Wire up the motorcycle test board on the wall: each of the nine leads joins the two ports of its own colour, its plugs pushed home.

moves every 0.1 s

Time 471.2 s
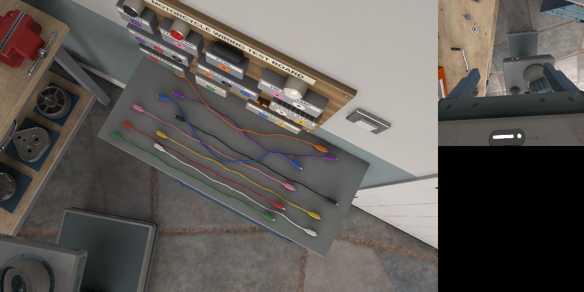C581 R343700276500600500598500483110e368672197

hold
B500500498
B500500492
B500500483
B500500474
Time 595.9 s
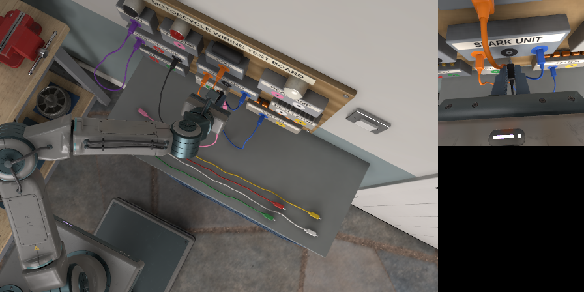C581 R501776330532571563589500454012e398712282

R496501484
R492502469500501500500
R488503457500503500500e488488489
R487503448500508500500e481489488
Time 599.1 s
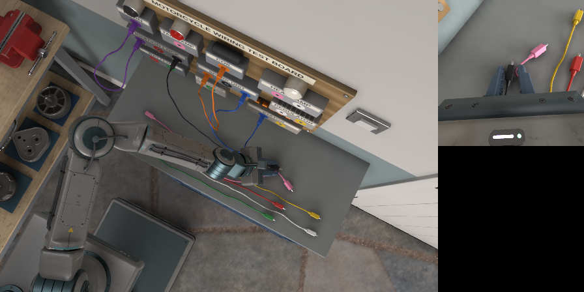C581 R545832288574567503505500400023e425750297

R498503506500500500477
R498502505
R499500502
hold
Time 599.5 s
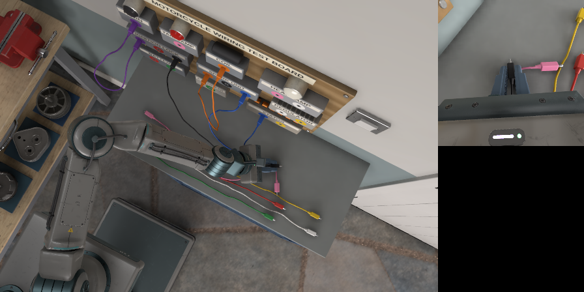C581 R545833290574567503505500400012e425750297

R499501501
R494501504
R489500508
R486501511
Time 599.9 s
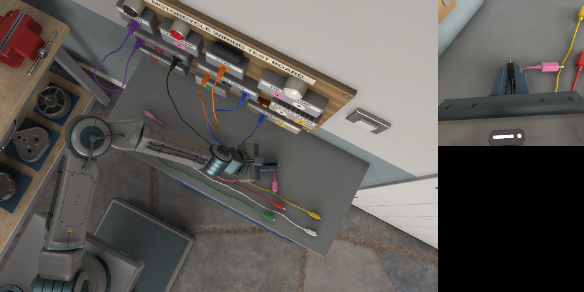C581 R543833291574567503505500400012e423749297

R487501510500500500511
R492501507
hold
hold
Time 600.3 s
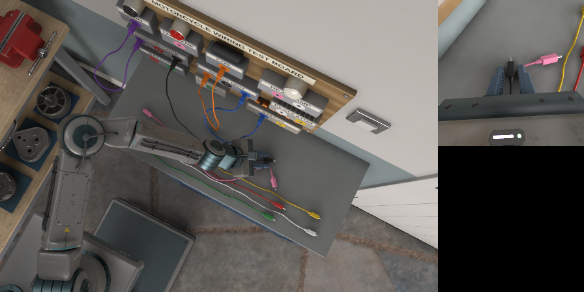C581 R539833294575566503505499400023e420748298

R500501500
hold
hold
hold
hold
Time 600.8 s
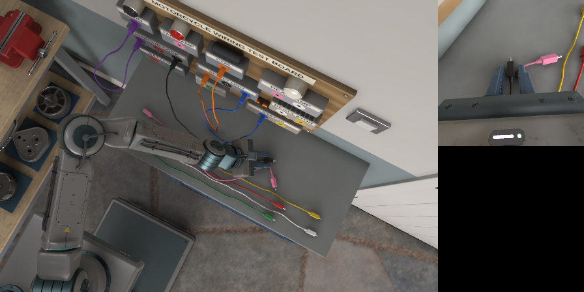C581 R539833294575567503505499400023e420748298

hold
R495502502
R492503503
R493505502
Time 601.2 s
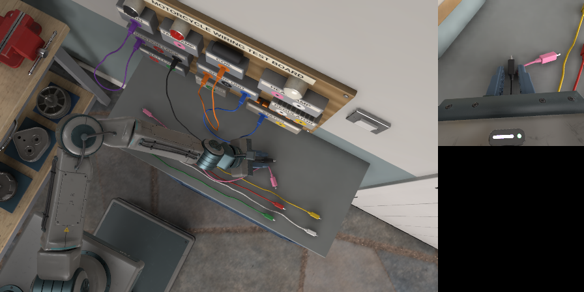C581 R538833295575566503505499400023e418748298

R496507501501500501525
R498507500
R499507497
R504507495
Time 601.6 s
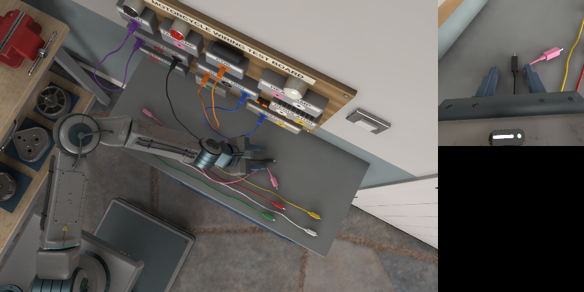C581 R537833296575566504505500400046e417750298

R509506494
R513506495
R515507496
hold
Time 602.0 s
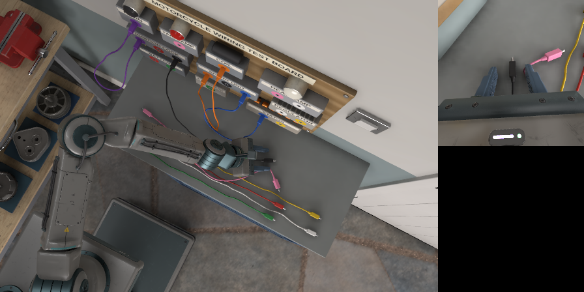C581 R540833295575566503505500400047e420749298

R504506499500500501460
R503506499500500501460
R502506502501499501469
R500507505
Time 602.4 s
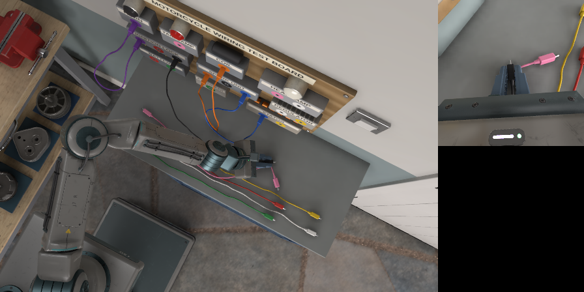C581 R541833293575566502504499400012e422748297

R500507505
R500507506
hold
hold
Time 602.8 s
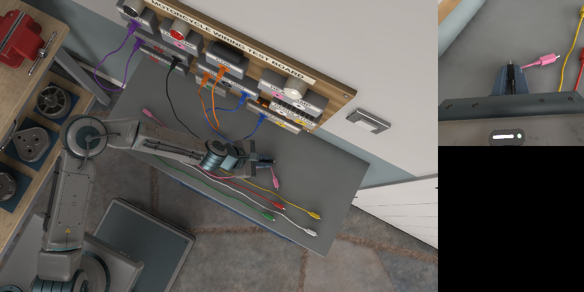C581 R541833293575566502504499400011e421749297

hold
hold
hold
R499507504
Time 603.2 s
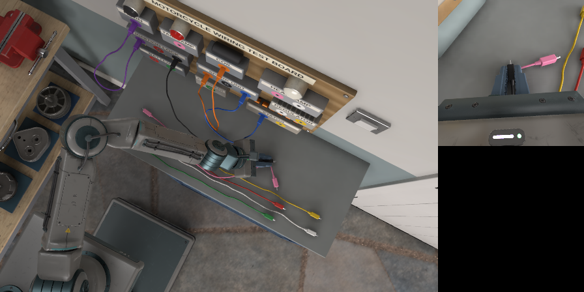C581 R541833294575566502504499400011e421749297

hold
R500507504
R500506504
R500503504
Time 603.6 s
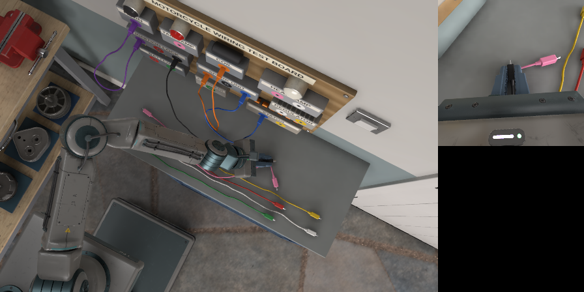C581 R541833294575566502504499400011e421749298

R499498503
R499492500
R499486496
R497484492
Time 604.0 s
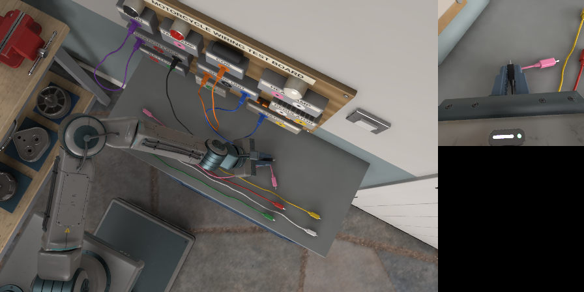C581 R540830294574567504505500400011e421745297

R496486491
R497492494500501500500e498491498
Re501494498
R500500499
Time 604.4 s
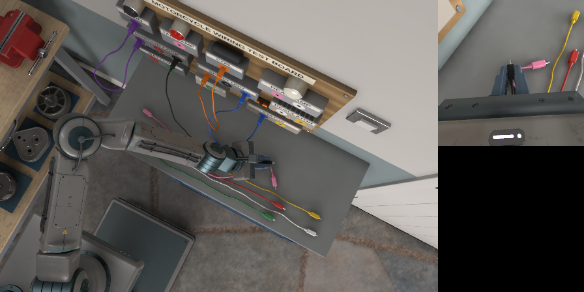C581 R539826292574567503504500400011e420742296

hold
hold
hold
hold
